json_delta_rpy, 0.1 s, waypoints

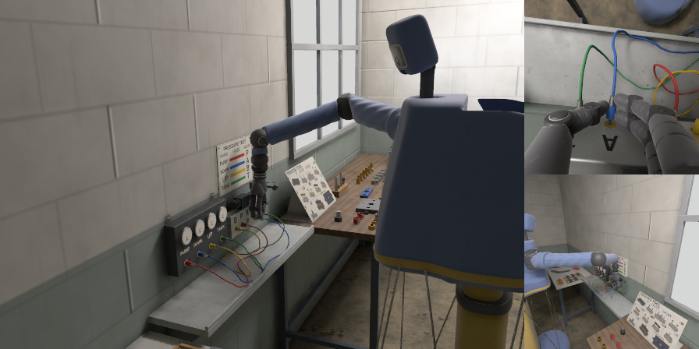R 806 -414 142, 4 0 -100, -4 100 0, 7, tips 0 -15 175, 15 13 178, -15 15 177. Base. Camera -98 1441 841, 42 -88 -24, -91 -42 -4

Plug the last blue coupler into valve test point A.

{"arm": {"position": {"x": 9.2, "y": 0.6, "z": 0.0}, "rotation": {"roll": -0.1, "pitch": -0.1, "yaw": 0.5}, "grip": 0.00, "thumb": {"thumb_x": 0.0, "thumb_y": 31.6, "thumb_z": -17.9}, "index": {"index_x": 0.0, "index_y": -24.9, "index_z": -11.9}, "middle": {"middle_x": 0.0, "middle_y": -25.3, "middle_z": -12.3}}}
